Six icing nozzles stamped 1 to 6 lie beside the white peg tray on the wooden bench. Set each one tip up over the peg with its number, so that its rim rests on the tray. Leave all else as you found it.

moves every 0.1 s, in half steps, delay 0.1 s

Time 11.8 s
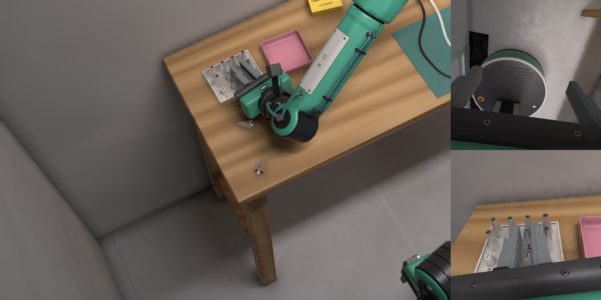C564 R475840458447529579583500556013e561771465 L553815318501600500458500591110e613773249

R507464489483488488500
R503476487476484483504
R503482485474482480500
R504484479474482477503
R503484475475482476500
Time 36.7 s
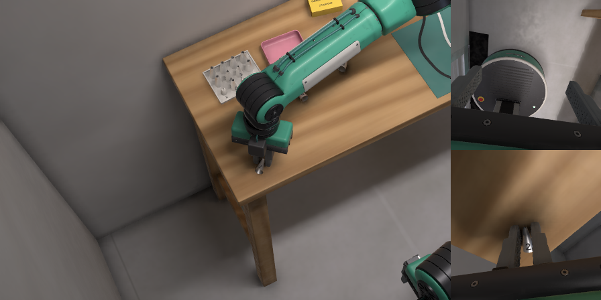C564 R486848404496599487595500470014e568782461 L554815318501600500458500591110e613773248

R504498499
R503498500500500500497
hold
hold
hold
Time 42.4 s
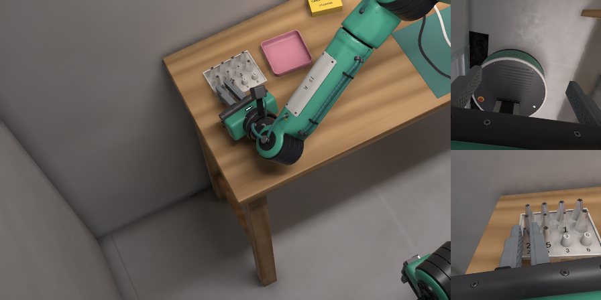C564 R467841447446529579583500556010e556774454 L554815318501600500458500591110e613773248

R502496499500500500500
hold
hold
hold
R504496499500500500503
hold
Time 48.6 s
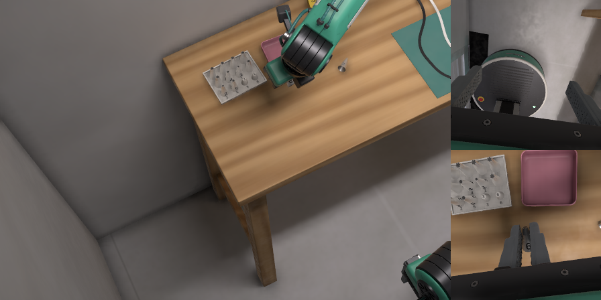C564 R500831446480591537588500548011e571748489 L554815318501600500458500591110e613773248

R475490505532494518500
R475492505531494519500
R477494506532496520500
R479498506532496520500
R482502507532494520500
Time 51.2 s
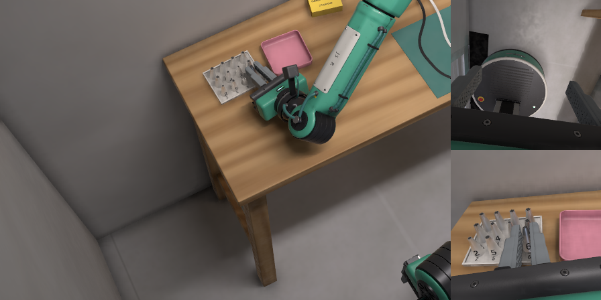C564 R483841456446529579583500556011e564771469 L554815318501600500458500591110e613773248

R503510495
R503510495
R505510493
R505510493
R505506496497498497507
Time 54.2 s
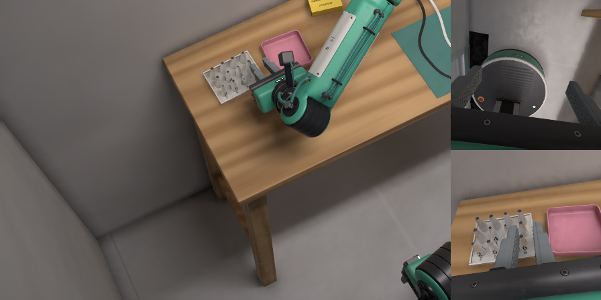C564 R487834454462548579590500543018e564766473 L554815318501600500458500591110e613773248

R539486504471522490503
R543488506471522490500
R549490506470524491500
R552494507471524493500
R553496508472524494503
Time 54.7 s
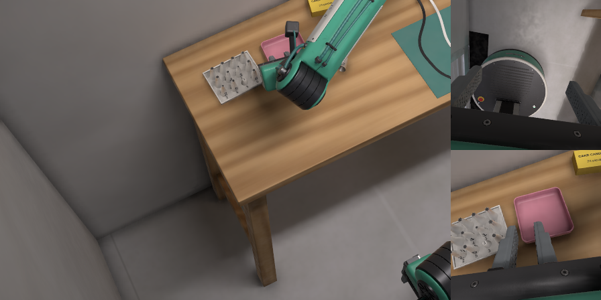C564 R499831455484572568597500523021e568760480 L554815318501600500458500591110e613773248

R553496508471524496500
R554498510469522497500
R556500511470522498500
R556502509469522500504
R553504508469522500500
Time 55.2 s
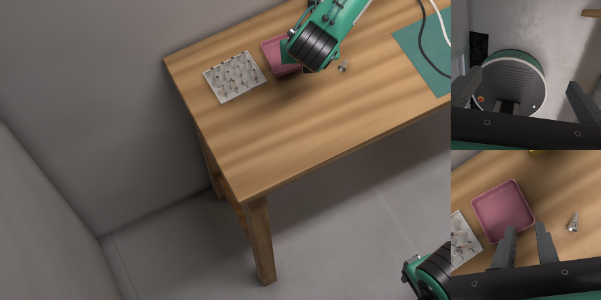C564 R514831458499588547600500501028e576750491 L554815318501600500458500591110e613773248

R552504510470524501500
R550506508470524504500
R548508508468522505500
R542510507468522505500
R538514508469522507500
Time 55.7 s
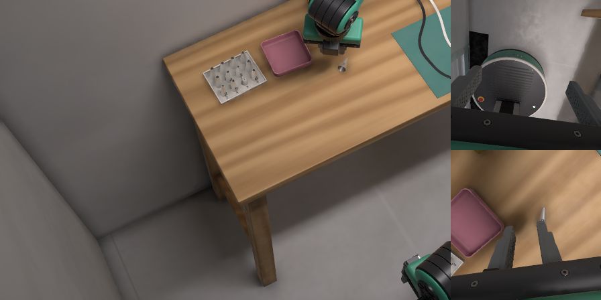C564 R527834460504598519598500480028e582729500 L554815318501600500458500591110e613773248

R533516506471522508500
R527516504471522508500
R518518503470522511500
R513518503475520510500
R506510501485512507500
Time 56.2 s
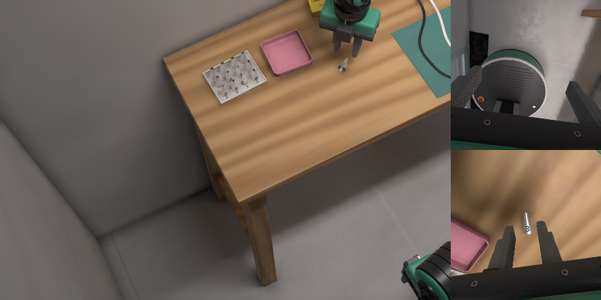C564 R533839462497600491591499459028e583712501 L554815318501600500458500591110e613773248

hold
hold
R504500499500500500497
R504518499501502502500
R504536499
R503536500503502500497
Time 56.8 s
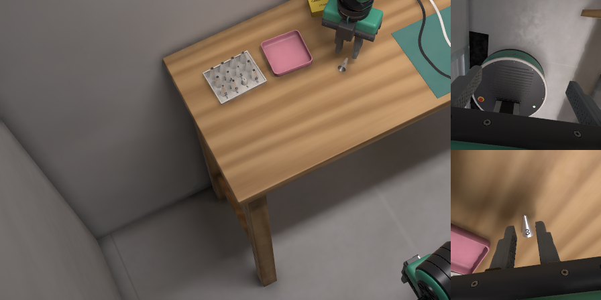C564 R534842462494599487589500455025e584713501 L554815318501600500458500591110e613773248

R503524500
R502510499500500500497
hold
R502498499
R503498500500500500497
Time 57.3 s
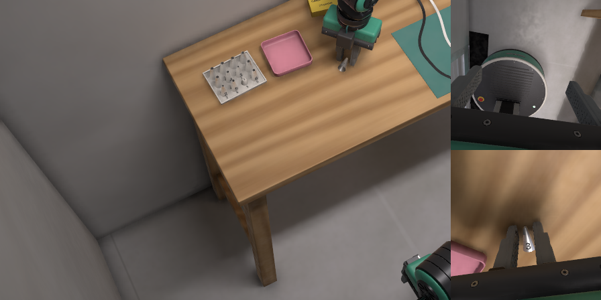C564 R534848462494599488589500455019e584719501 L554815318501600500458500591110e613773248

hold
R504498499501500502497
R503498497
R502496499500500500497
hold
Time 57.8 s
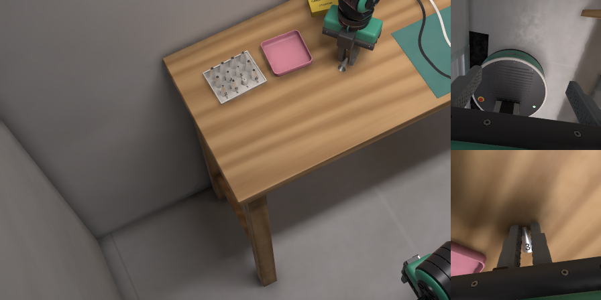C564 R534848462494599488589500455013e584719501 L554815318501600500458500591110e613773248

R502498499500500500497
hold
hold
hold
R503480500
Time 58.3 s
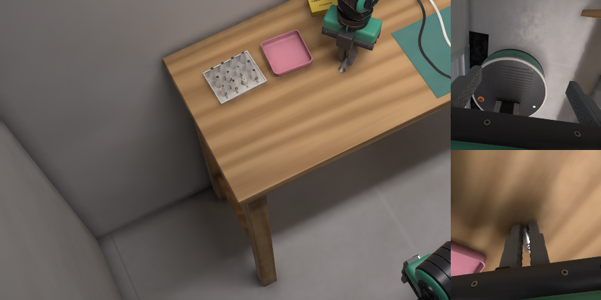C564 R534848462494599488589500455010e584719501 L554815318501600500458500591110e613773248

R502462499504496499500
R497460497513488494500
R493466495522480490500
R484468493525478490500
R477472491526478491500
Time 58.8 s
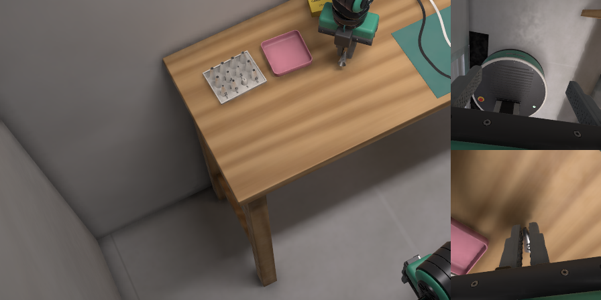C564 R532840461500600499594500465010e583716501 L554815318501600500458500591110e613773248

R473474489528478493500
R467476485528478493500
R461478483529478494500
R456480484527478496500
R452482482529478497500
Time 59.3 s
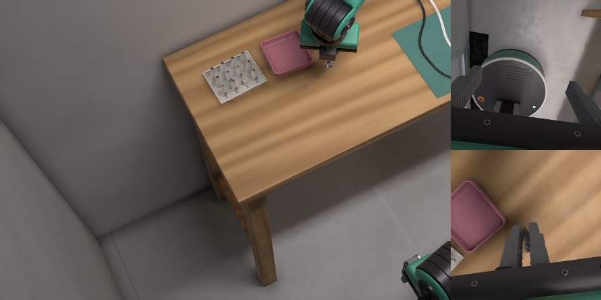C564 R522833458503597525599500486010e582733499 L554815318501600500458500591110e613773248

R451484481530478499500
R450486479528476500500e465566457
R448486480528476500500
R446488482530478502500
R448490480529478504500
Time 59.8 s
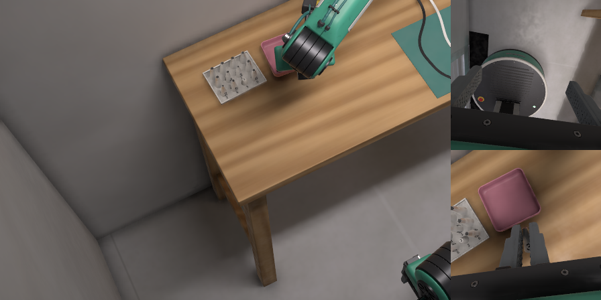C564 R507830453496586550600500508010e574752489 L554815318501600500458500591110e613773248

R448492480528476506500
R449494485528476506500
R452496485526478507500
R455498485528478509500
R459500487526476510500
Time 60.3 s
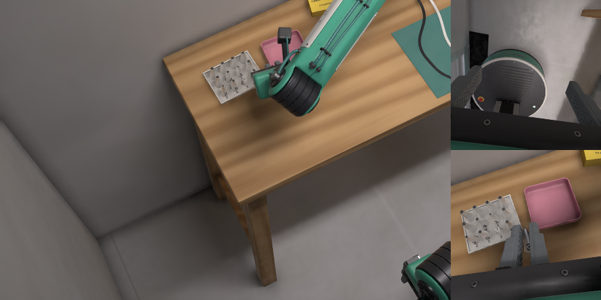C564 R493829448480570568596500529010e565762477 L554815318501600500458500591110e613773248

R464500491526476510500
R469500494526476513500
R473502496526476513500
R482504500524476514500
R488506502523478515500
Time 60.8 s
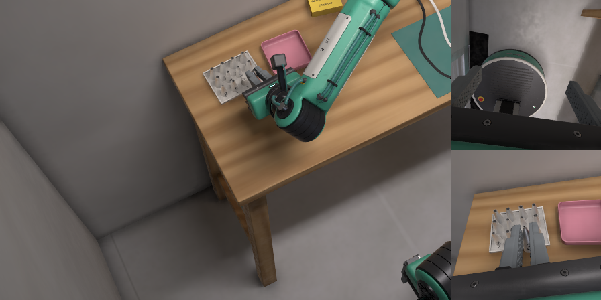C564 R483830446457548576587500549010e562766471 L554815318501600500458500591110e613773248

R496502501513486510500
hold
hold
R503498500
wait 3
R501498502
hold
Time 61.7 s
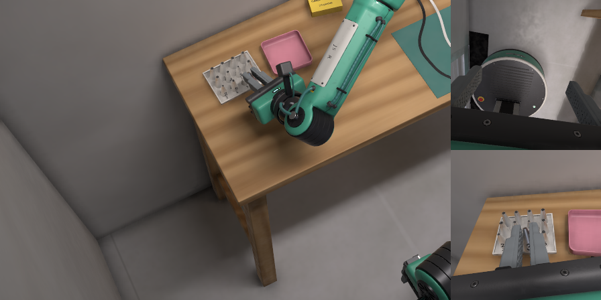C564 R482831447448540576583501556010e563767471 L554815318501600500458500591110e613773248

hold
hold
R491500515505500503500
R481506528511500507500
R481512528512500506500
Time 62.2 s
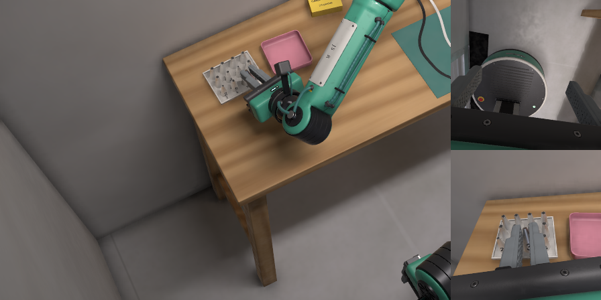C564 R480831450448537577583500556010e562767470 L554815318501600500458500591110e613773248

R485518520509500505500
R492518512507500505500
R498516504505500503500
R503518500
R504518499
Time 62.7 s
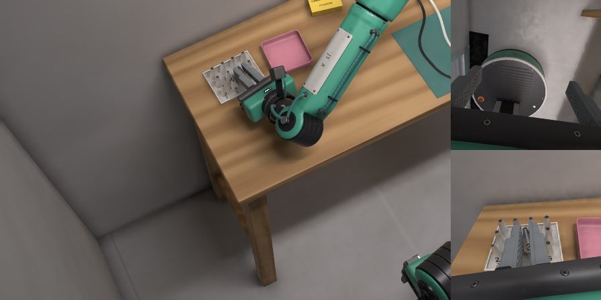C564 R476837454447529579583499556010e562771466 L554815318501600500458500591110e613773248

R504516499
R503514497
R503510497
R503510497
R505512496
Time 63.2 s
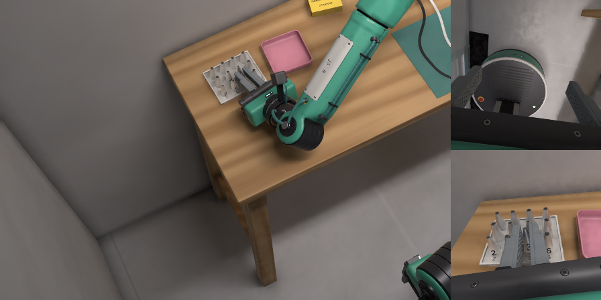C564 R477840454446528580583500556010e562773464 L554815318501600500458500591110e613773248

R505512493499498498500
R506510492
R506510492
R505506496
R502500499
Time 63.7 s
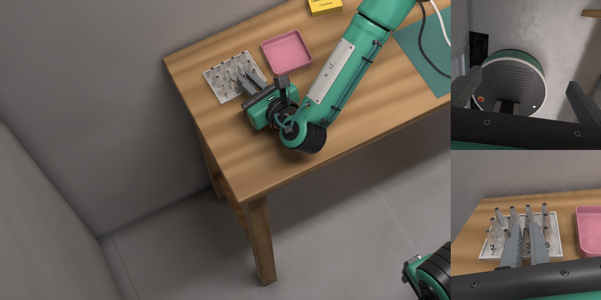C564 R478841452446527580583500556010e562774463 L554815318501600500458500591110e613773248

R502498499
hold
hold
R502496499500500500500
hold
hold
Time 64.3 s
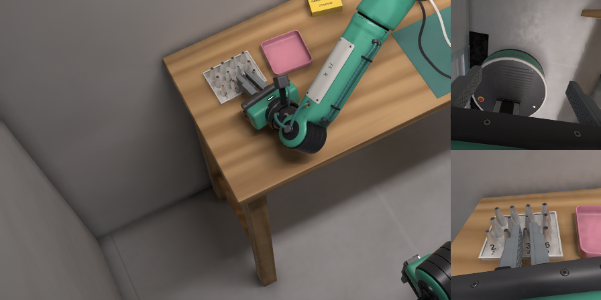C564 R478841452446528579583499556010e562774464 L554815318501600500458500591110e613773248

hold
R503496500500500500503
hold
R503490497
R505474493
R510458487496500498514
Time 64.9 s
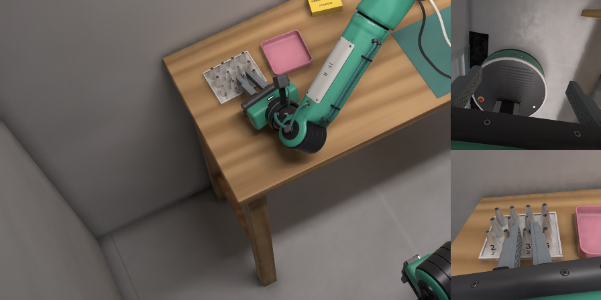C564 R478841452446528579583499556013e562773464 L554815318501600500458500591110e613773248

R519448476487500493500
R528446462480500488514
R535450451477502485500
R539458443477502485504
R541464443479500486500
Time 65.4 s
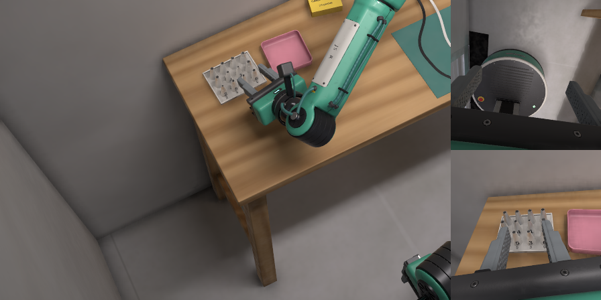C564 R483828444449543575583500556041e563766471 L554815318501600500458500591110e613773248

R535472454483500488500
R518484475
hold
hold
hold
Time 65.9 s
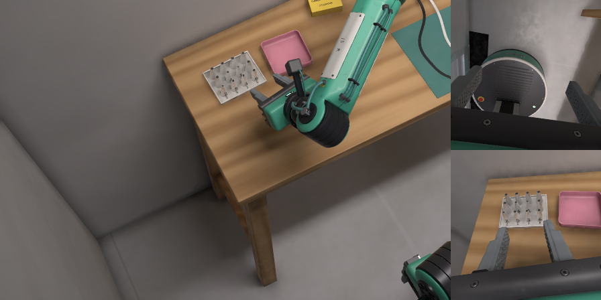C564 R490822435453555569583500556045e563765473 L554815318501600500458500591110e613773248

hold
hold
R503498497
R503498497499500498500
hold
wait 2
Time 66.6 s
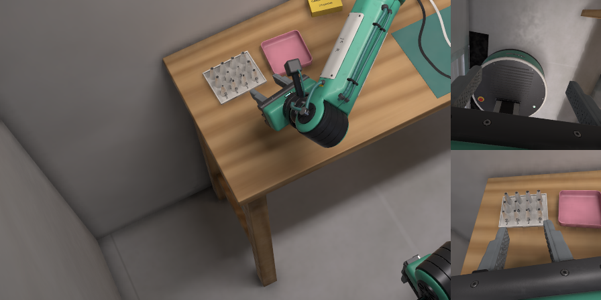C564 R490823434453556568583500556045e563765473 L554815318501600500458500591110e613773248

hold
hold
hold
hold
hold
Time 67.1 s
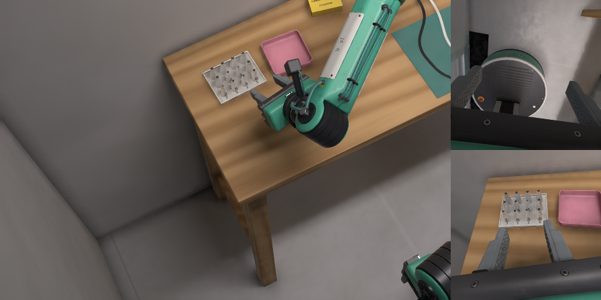C564 R490823434453556568583500556045e563765473 L554815318501600500458500591110e613773248

hold
hold
hold
hold
hold
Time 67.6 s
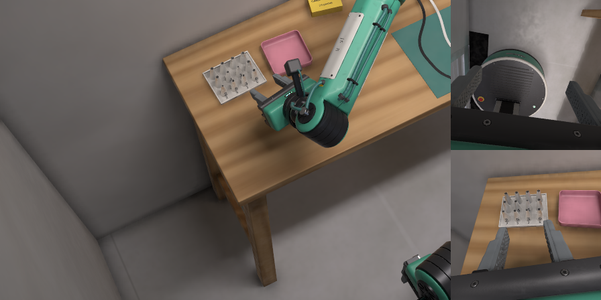C564 R490823434453556568583500556045e563765473 L554815318501600500458500591110e613773248

done
